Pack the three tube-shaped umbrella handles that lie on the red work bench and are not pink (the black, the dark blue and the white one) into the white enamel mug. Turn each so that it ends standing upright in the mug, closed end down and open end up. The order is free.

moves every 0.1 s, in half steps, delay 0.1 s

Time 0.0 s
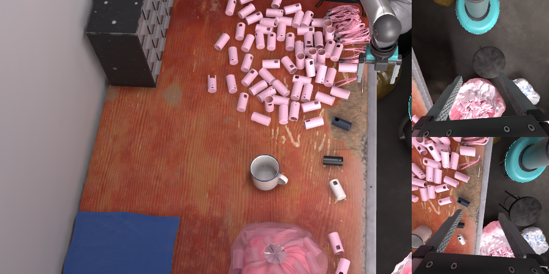C560 R568873496500600500599500488080e557807562 L658871469500600501599500488080e724819470

hold
R498500499500502500500
R494502495498508499500
R486504488494516498500e496514499
R479508482493528496500e492526501
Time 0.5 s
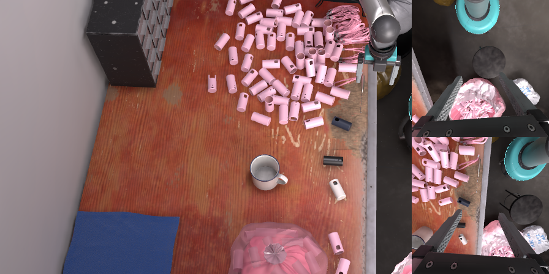C560 R567873495501600499599499484080e557808562 L658871469500600501599500488080e724819471

R470514474491540495500e489534498
R462518467489550491500e488540495
R456524462489558488500e488546492
R453532457491566486500e488554484
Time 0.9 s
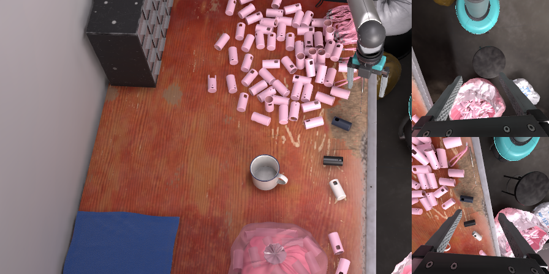C560 R560876489505599491588491452080e554815562 L658871469500600501599500488080e724819470

R451540452492572485500e487564481
R451548450495578485500e490566472
R455554448497580485500
R461560445500582484500
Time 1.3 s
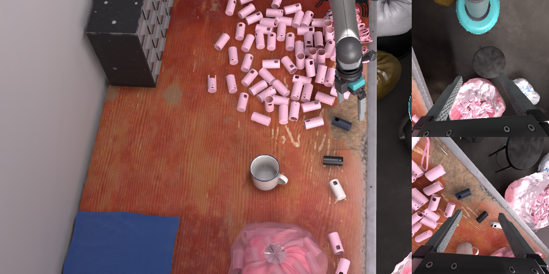C560 R549886478510598482546480414080e552829557 L658871469500600501599500488080e724819471

R466562441503582484500e502556443
R473564437505582485500e508548438
R480558435506578490500e512536431
R486556437508574494500e518534428
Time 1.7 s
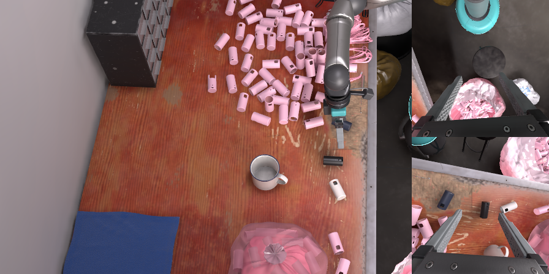C560 R543899465510597480484481403080e552841544 L658871469500600501599500488080e724819471

R490546436508572497500e523528427
R493538438506568500500e525518429
R494524439505562504500e526504433
R495512445503556505500e528500437
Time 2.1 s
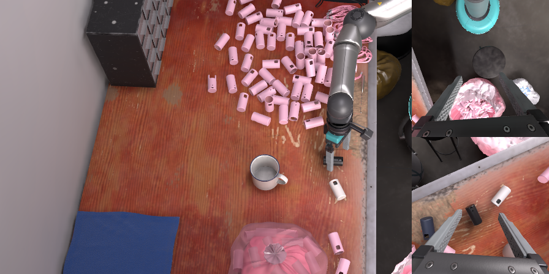C560 R541909451502598483436488424080e557847528 L658871469500600501599500488080e724819471

R494504449501550508500e527496441
R494498455499544510500e526492451
R493490462498538511500e522492456
R494488471499530510500e522494469
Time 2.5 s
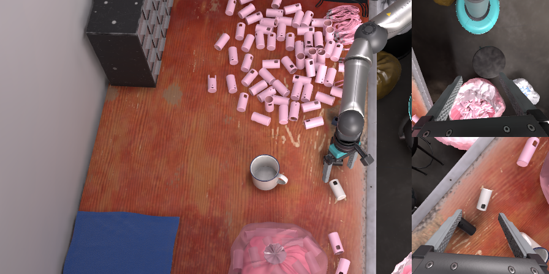C560 R539910440490598485414484451080e564846515 L658871469500600501599500488080e724819470

R494490476498522509500e517492475
R496492483498514506500e510492485
R498496493499508502500
R500500497
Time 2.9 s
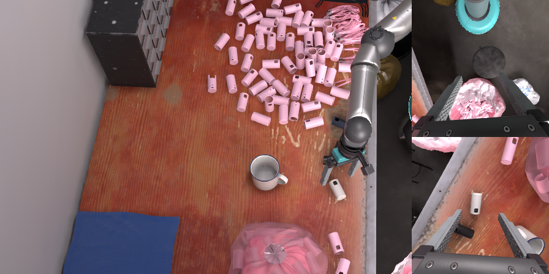C560 R538908435483598486409479465080e567845509 L658871469500600501599500488080e724819470

hold
hold
hold
R500506500498500499464
R500516500497500497500
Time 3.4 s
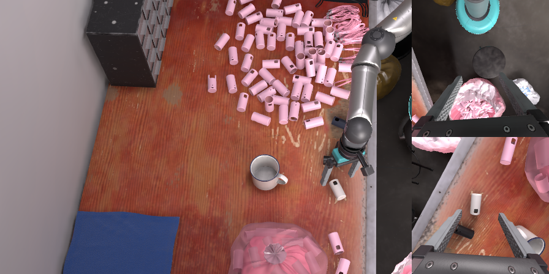C560 R538908435483598486408480466080e568845508 L658871469500600501599500488080e724819470

R501526498495500496500
R503534497494500495500
R503540497494500495500
R501540498495500496500
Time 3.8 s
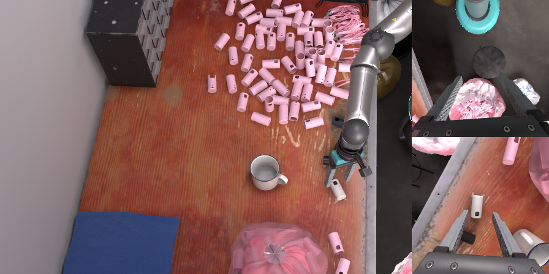C560 R539913435486598483408481467048e568847509 L658871469500600501599500488080e724819470

R503532500
R500522500
R500512500
hold
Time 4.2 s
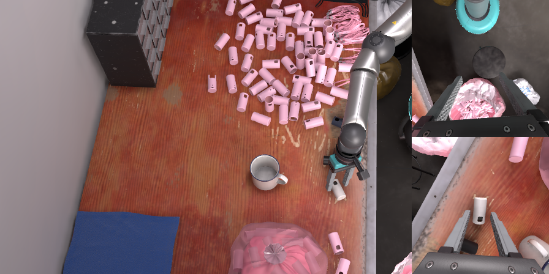C560 R539920435488597481407482467044e569851509 L658871469500600501599500488080e724819470

hold
hold
R500502500
R500506500
R500510500
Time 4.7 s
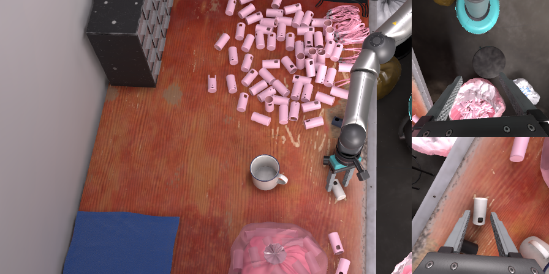C560 R539921435488597481407482467044e569851509 L658871469500600501599500488080e724819470

R500512500
R500512500
R500512500
R500512500
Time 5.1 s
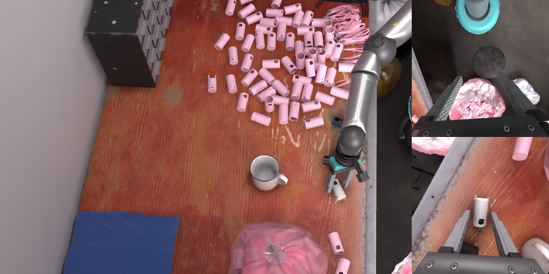C560 R539923435488597481407482467044e570852508 L658871469500600501599500488080e724819470

R500510500
R500500500
hold
hold
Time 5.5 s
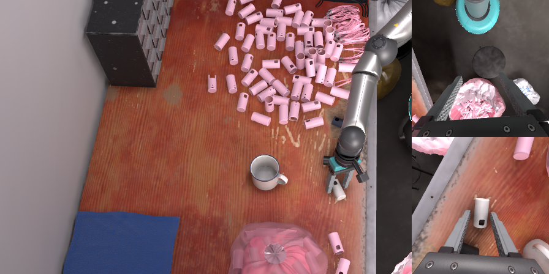C560 R539924435488598481407483467044e570852508 L658871469500600501599500488080e724819470

hold
hold
hold
R500498500
R500496500500500500481
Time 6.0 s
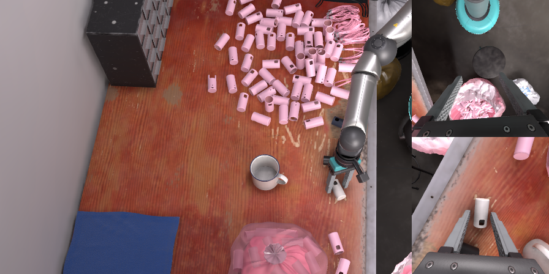C560 R539924435488598481407482467044e570852508 L658871469500600501599500488080e724819470

hold
R498498499
hold
hold
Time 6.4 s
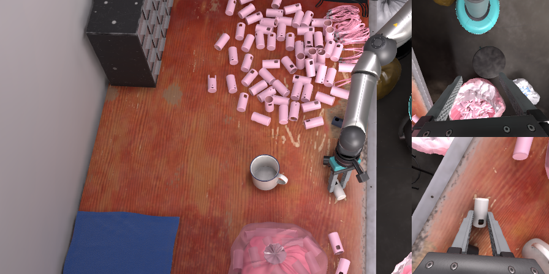C560 R539923435488598481407482467029e570852508 L658871469500600501599500488080e724819470

hold
R502490501500498500495
R502482501500494500500
R502476501503480503500
R504474501506462505500
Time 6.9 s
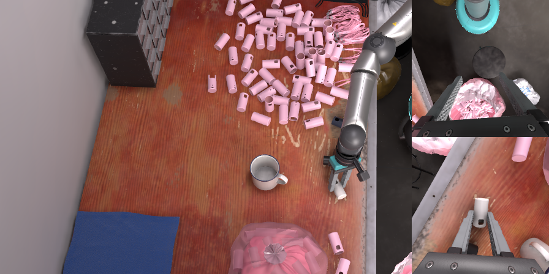C560 R539921435488597481408482465029e569851509 L658871469500600501599500488080e724819470

R506482502509440508500
R507492504512424508500
R507498504511416509500
R509500502509412508500
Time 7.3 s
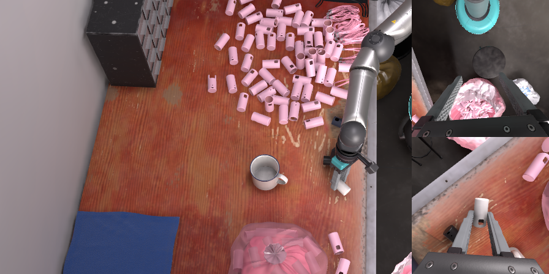C560 R540917435491598483432481429029e568849509 L658871469500600501599500488080e724819470

R510502504506412505500
R513500501503414503500
R513500503499420507500
R513498503497428513500e479494527
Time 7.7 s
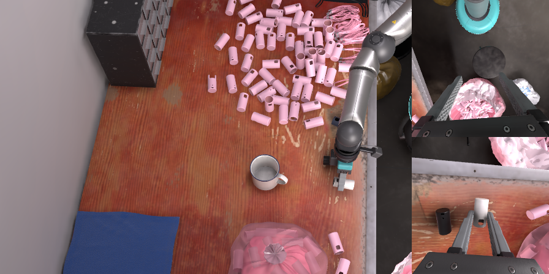C560 R542917436498598483491483402029e569850508 L658871469500600501599500488080e724819470

R510496504493450523500
R510494504488470532500
R510494506484482539500
R512492508478486547500
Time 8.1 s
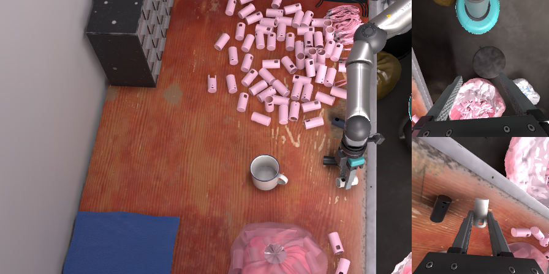C560 R545916437489596476534480408029e562849517 L658871469500600501599500488080e724819471

R515490507474486554500
R518490507473486556500
R519488506473486556500
R516488506472486560500
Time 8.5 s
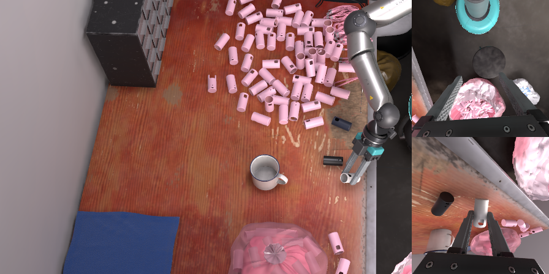C560 R548915438457579456551481416029e558849528 L658871469500600501599500488080e724819471

R516486506470486562500
R519486506470486559500
R517490504473488556500
R515498505476488548500
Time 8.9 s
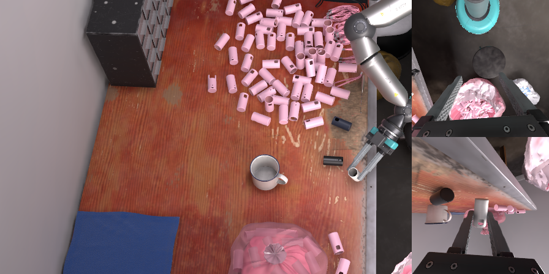C560 R552912440435543437566490425029e559856530 L658871469500600501599500488080e724819471

R512506505481490537500
R509510502489494522500
R503510500
R500506500
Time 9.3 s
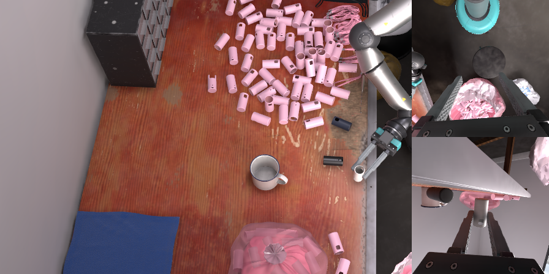C560 R554913441431515429572499431029e563864528 L658871469500600501599500488080e724819471

hold
hold
hold
R500502500
R500508500e504498490
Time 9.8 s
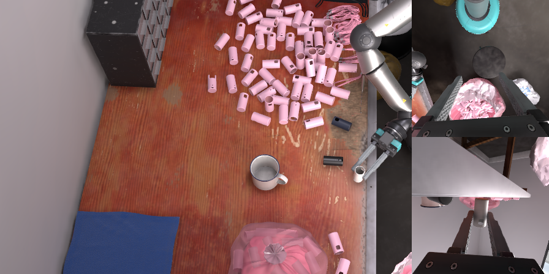C560 R554914441431514429572500431029e564865528 L658871469500600501599500488080e724819471

R500510500e505502491
R498510499
R499512502
R500510500
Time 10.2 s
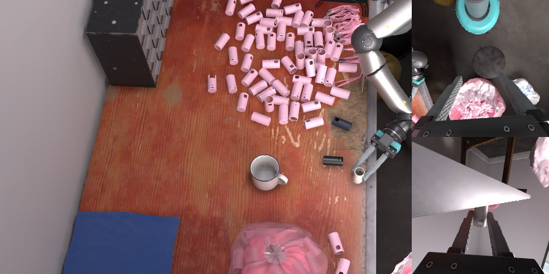C560 R554916441431514429572500430029e564865527 L658871469500600501599500488080e724819470

R500510500
R500500500
hold
hold
